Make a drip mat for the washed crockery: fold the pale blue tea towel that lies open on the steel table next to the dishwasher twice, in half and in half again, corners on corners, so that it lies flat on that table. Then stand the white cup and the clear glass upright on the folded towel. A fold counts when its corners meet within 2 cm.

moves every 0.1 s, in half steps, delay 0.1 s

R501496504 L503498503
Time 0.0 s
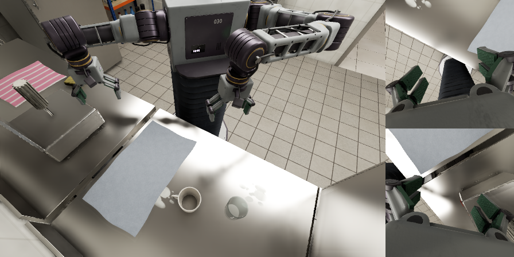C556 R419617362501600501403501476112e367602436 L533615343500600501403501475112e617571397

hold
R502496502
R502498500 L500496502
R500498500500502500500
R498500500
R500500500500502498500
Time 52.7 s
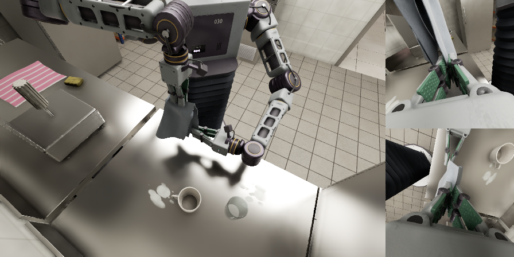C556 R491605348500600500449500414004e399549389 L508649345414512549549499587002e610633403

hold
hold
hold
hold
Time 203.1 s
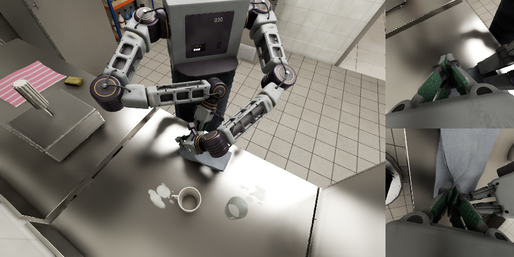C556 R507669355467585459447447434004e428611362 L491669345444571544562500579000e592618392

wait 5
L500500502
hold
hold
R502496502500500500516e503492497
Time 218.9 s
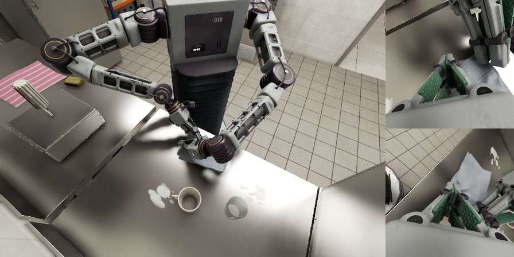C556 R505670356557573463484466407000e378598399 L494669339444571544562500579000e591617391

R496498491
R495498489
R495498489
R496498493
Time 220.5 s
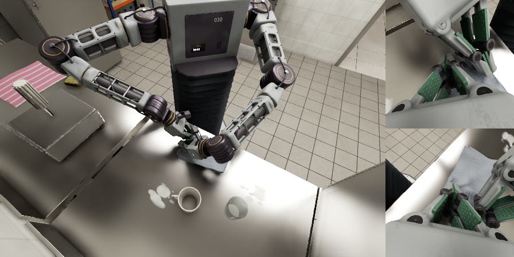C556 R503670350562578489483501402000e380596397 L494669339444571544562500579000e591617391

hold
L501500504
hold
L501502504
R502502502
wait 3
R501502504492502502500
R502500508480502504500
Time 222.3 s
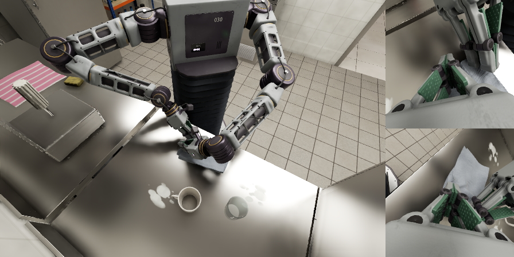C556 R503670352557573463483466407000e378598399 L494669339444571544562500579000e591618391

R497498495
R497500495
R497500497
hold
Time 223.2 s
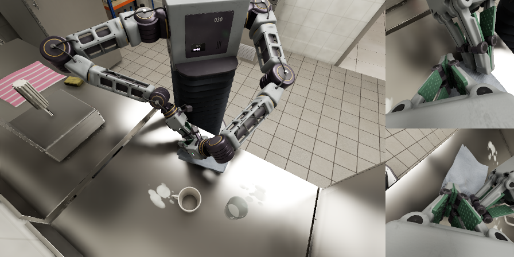C556 R502670350557573463483467407000e378597400 L494669339444571543562500579000e591618391

R501502496526498496500
R501502496526498496500
R499500496526500496500
R501502496527500494500
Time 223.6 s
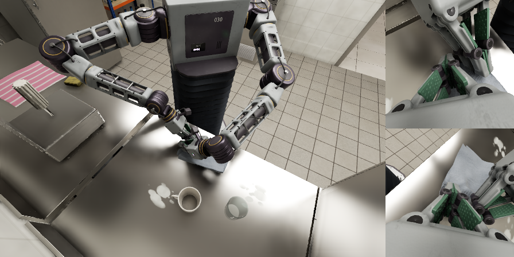C556 R502670349560577476483484403000e378596398 L494669339444571543562500579000e591618391

R501502496527500494500
R502502498524500497500
R502502500514498499500
L501502504
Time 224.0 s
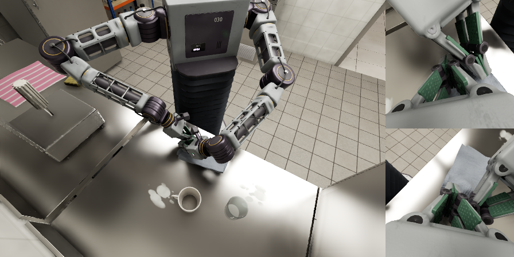C556 R502670348562578490482502402000e380596396 L494669339444571543562500579000e591618391

hold
hold
L501494504
L499492504
R502502502 L493486506
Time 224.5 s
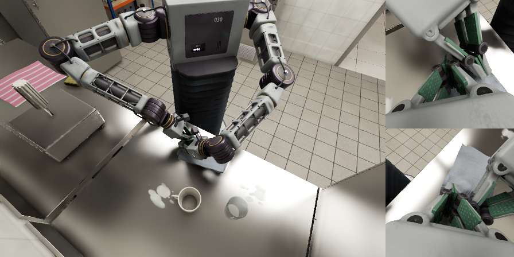C556 R502670348562578492482504402000e380596396 L494669339444571543562500579000e591617391

R502500502 L487480507
L477482507
L471490507
L475498506
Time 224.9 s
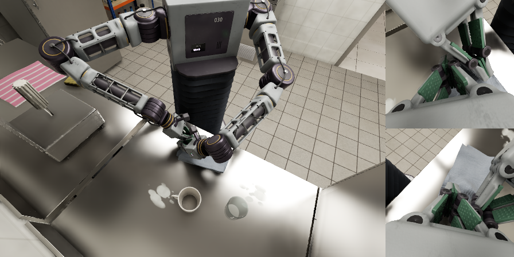C556 R501669348562578492482504402000e380596396 L492667339445571543561500579000e589617391

L485502505
hold
hold
hold
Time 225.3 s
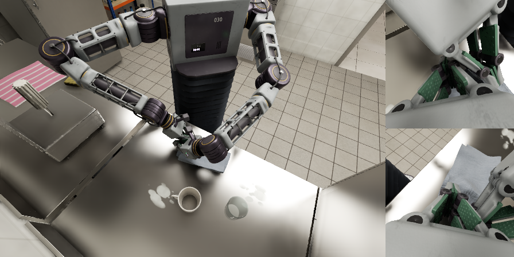C556 R501670347562578492482505402000e380596396 L488668339444571544562500579000e586617390

L502498502
L502502500
R503502503 L502502498
L502502500
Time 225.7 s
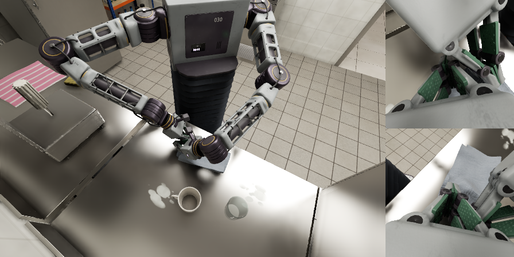C556 R502670347562578493483505402000e380596396 L489669339444571544562500579000e585617391

L502502502
L502504502
L502504502
L501504504
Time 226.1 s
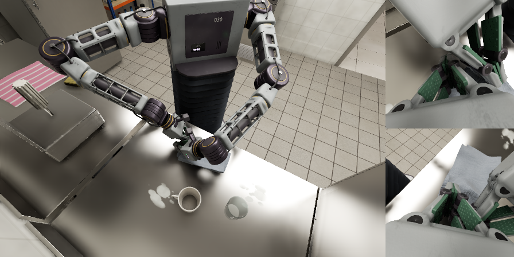C556 R502670347562578493483505402000e380596396 L489670338444571544562500579000e585618391

L501496504
hold
L502498502
L502498502
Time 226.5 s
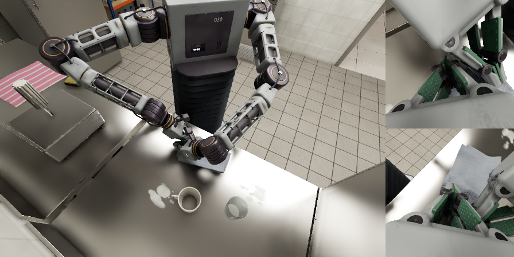C556 R502670347562578493483505402000e380596396 L489669338444571544562500579000e585618391

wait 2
L501498504
hold
R503500503 L500500500
L500500498
L497498497
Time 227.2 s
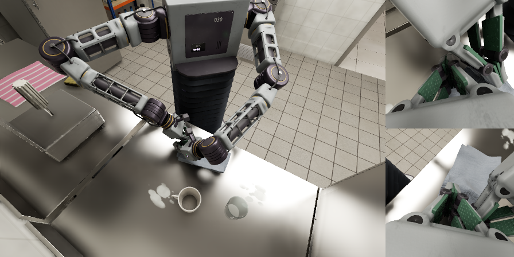C556 R502670347562578493483505402000e380596396 L488670338444571544562500579000e584618391

R503502503 L496498493500500500500
L496500493
L494498493
L496498493
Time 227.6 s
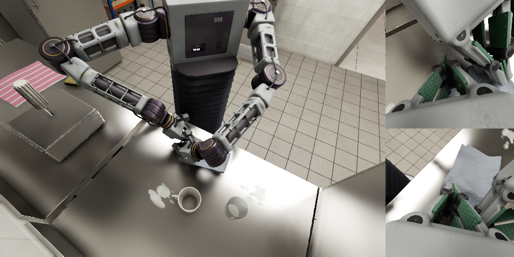C556 R501670347562578493483505402000e380596396 L487670336444571544562500579000e582617390

L497500495
L497498497
L497498497
hold
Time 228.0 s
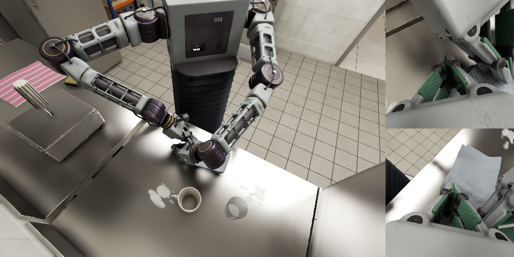C556 R501670347562578492483504402000e380596396 L487670335445571544562500579000e578617390

hold
hold
L501494504
L501488504
L503480505
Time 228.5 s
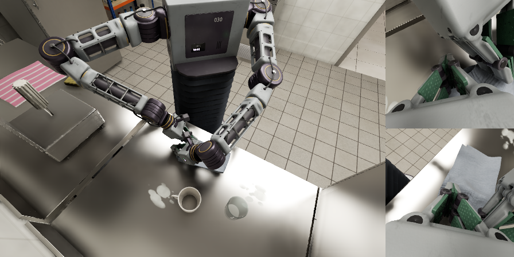C556 R501670347562578492483504402000e380596396 L486669334445571544562500579000e578616390

L510474506
L522478507
L533484509
L536494506
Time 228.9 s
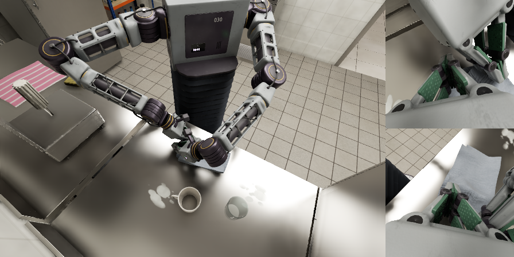C556 R501670347562578492483504402000e380596396 L488666335445571544562500579000e582616390

L530504506
L518508506
L507508505
L502504502
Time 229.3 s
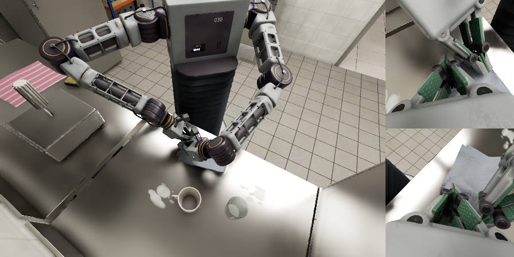C556 R502670347562578492483504402000e380596396 L494666336444571544562500579000e588617391

hold
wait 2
L503498503
L503500503
L501504504e493494497
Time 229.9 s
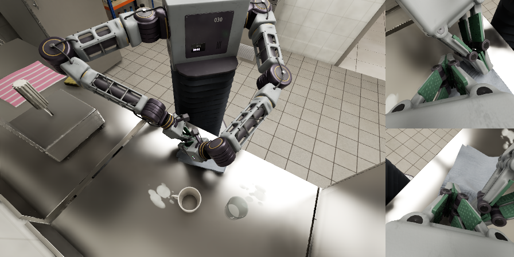C556 R502670347562578492483504402000e380596396 L494667336444571544562500579000e587617391

L500504502
L502502502
L503502503
L501502504
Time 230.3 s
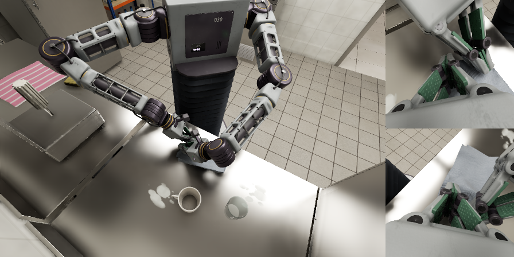C556 R502670347562578492483504402000e380596396 L494668336444571544562500579000e587617391

L500504502
L500496502
L503496503
hold
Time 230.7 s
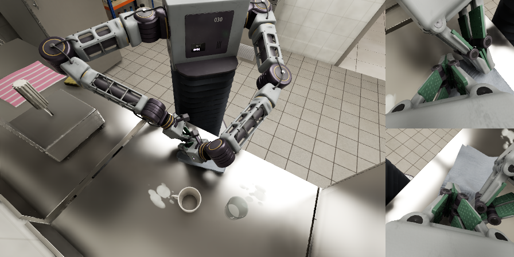C556 R502670347562578492483504402000e380596396 L494669336444571544562500579000e587617391

hold
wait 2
L500498502
L500498500
L500498498
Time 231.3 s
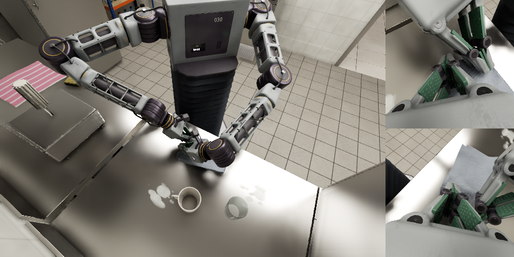C556 R502670347562578492483504402000e380596396 L494669336444571544562500579000e587617391

L497498497
L495498495
L494498493
L494498491
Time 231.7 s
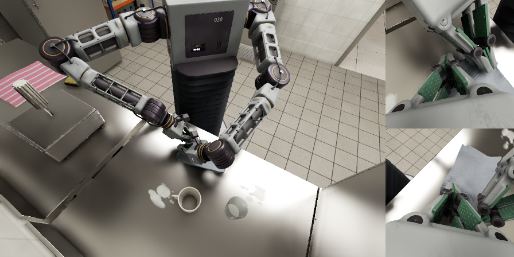C556 R502670347562578492483504402000e380596396 L493669334444571544562500579000e585617390

L496498493
L497498495
L497498497
L499496496
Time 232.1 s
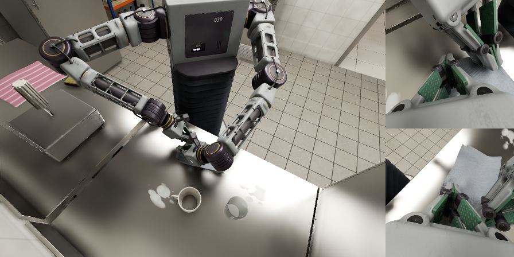C556 R501670347562578492483504402000e380596396 L492669332445570544562500579000e582616390

L500490498
L500482500498500500500
L500470502
R503500505 L503464503
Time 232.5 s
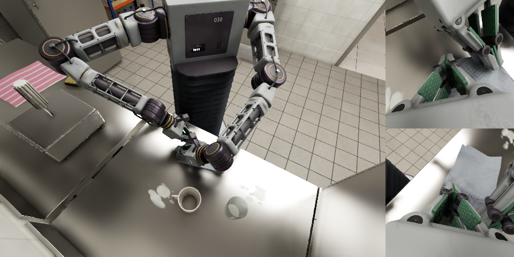C556 R501670347562578492483504402000e380596396 L492667332445571544562500579000e581615390

L501476504
L503490503
L501496504
hold
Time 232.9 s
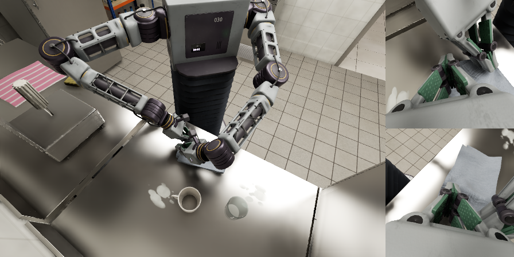C556 R501670347562578492483504402000e380596396 L492663332444571544562500579000e582614389

L503496503500498500500
L511490502500490500500
L518480498500480500500
R503502505 L529470493500470500500e567496507
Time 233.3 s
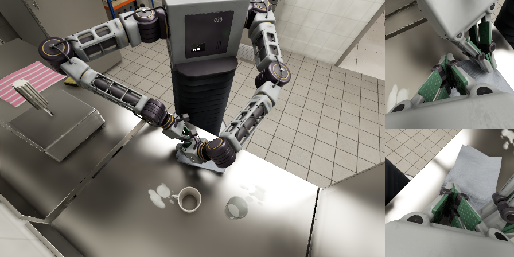C556 R501670347562578492483504402000e380596396 L493662331442571541558500582000e584614389

L538464494500460500500e587494513
L541464493502454500500e591496521
L540472495502454500500e583496524
L539482499500454500500
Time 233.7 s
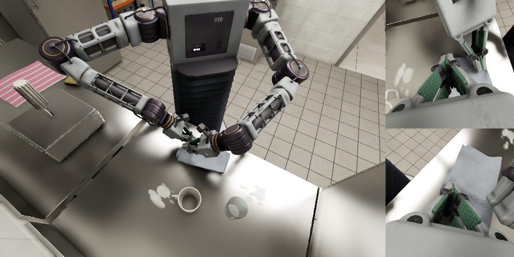C556 R502670347562578492483504402000e380596396 L501655329433571522530499595000e603613393

L540492505500456500500
L541496507502456500500
L541498507502454500500
L541498507500454498500
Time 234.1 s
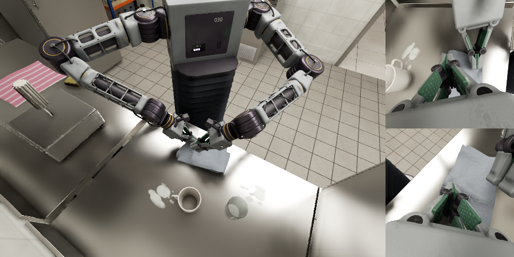C556 R502670347562578492483504402000e380596396 L509654330431572498496499600000e620612400

L541498507500454498500
L541500507502454500500e545476527
L539500508502456500500e540470524
L539498508502456500500e534486525
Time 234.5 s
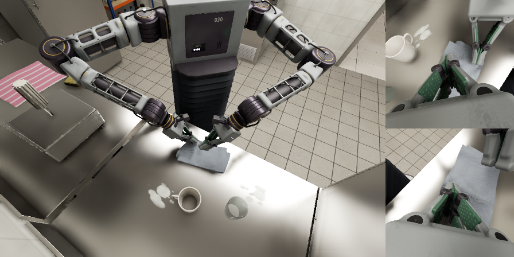C556 R502670347562578492483504402000e380596396 L518655331436573475462499593000e633608407

L541498507500454500500e527514529
L541498509502454500500e523522528
L541500509502454498500
L537510510502454498500
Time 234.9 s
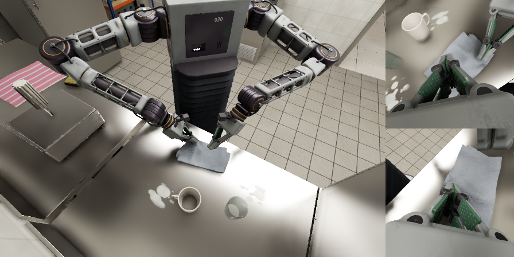C556 R502670347562578492483504402000e380596396 L526655333449573456434499575000e639608413

R503500503 L534518515500454498500
L535526519500452498500
R503502503 L533528519500454500500
L524524517500464500500
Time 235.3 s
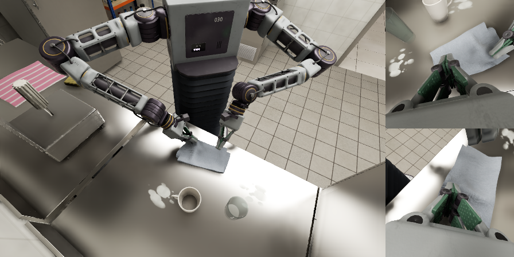C556 R502670347562578492483504402000e380596396 L534659336468574441412500548000e641613416

L517516513500474500500
L510508506502486500500e495502495
hold
hold
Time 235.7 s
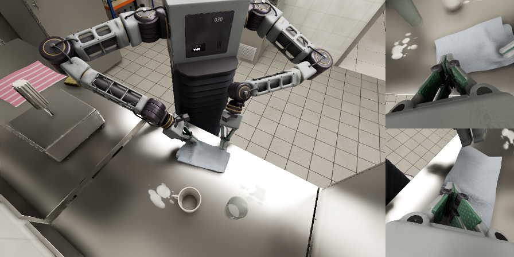C556 R502670347562578492483504402000e380596396 L537663337478574437406500533000e640617417

hold
L502500502
L502504502
L502508502
L502510502
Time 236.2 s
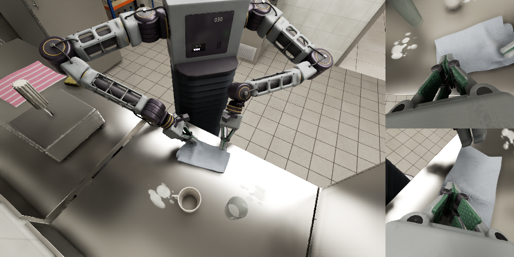C556 R502670347562578493483504402000e380596396 L537664337478574437406500533000e640617417

L502508502
L504508501
L504508501
L502508502
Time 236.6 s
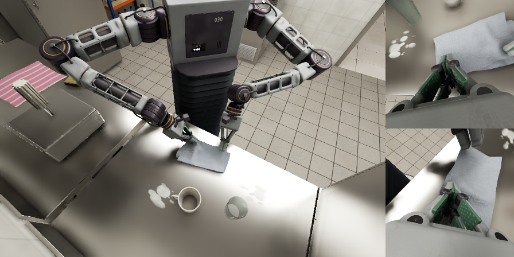C556 R502670347562578493483505402000e380596396 L537666337478574437406500533000e640618417

L500506502
L501504504
L501504504
L500504502
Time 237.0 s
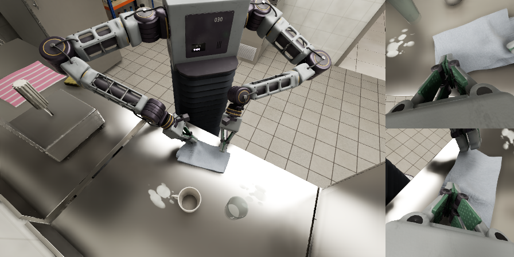C556 R502670347562578493483505402000e380596396 L538668337478574437406500533000e640619418

L500504502
L500504502
L502504502
L502504502
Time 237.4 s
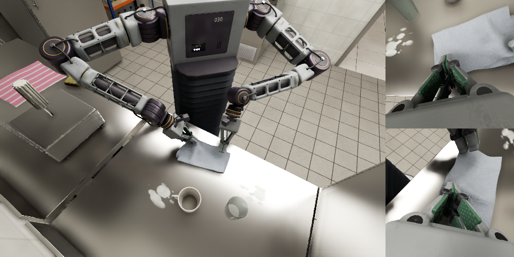C556 R502670347562578493483505402000e380596396 L537669337478574437406500533000e640619418

L500498502
hold
L502498502
hold
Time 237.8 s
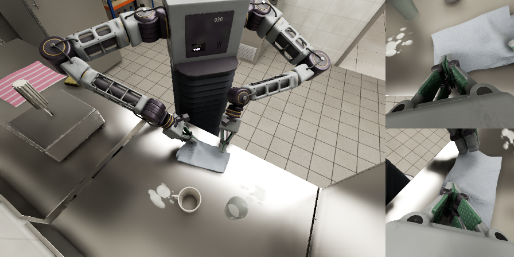C556 R502670347562578493483504402000e380596396 L537669337478574437406500533000e640620418

hold
L500498502
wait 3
L502500502
L506500501
L508498500
L510498498
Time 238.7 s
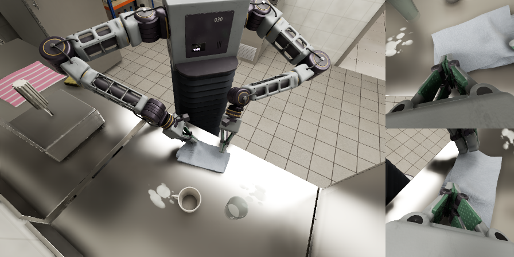C556 R502670347562578492483504402000e380596396 L538669337478574437406500533000e640619418

L512500497
L514500497
L512498497
L510498498
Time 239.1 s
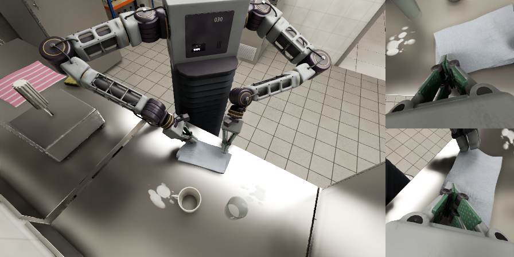C556 R502670347562578492483504402000e380596396 L540670337478574437406500533000e641619419

L508500498
L508498498
hold
hold
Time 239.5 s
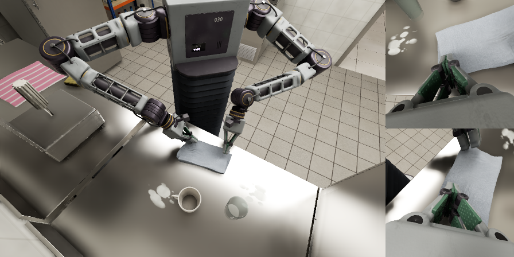C556 R502670347562578492483504402000e380596396 L541669336478574437406500533000e642619420

hold
L502488502
L500478500
L493472489
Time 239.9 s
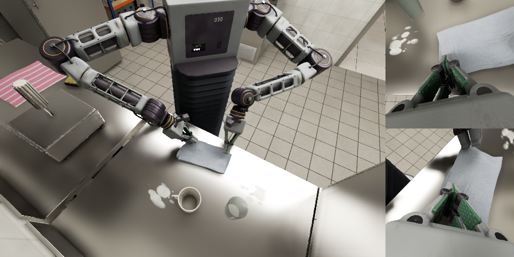C556 R502670347562578493483504402000e380596396 L542668336478575437406500533000e642618420

L484472473502504498500
L474476450503506497500
L465484434506506499500
L462490431506508499500e447484446
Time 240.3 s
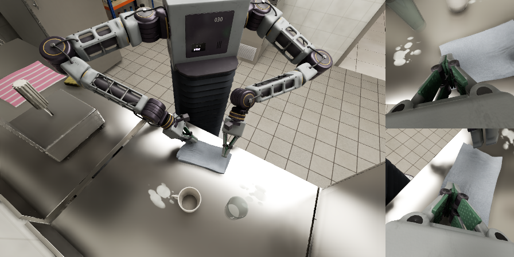C556 R502670347562578492483504402000e380596396 L538664327477576439407501536000e638616415

L467492436505508497500
L477504454
L485516471
L493520485
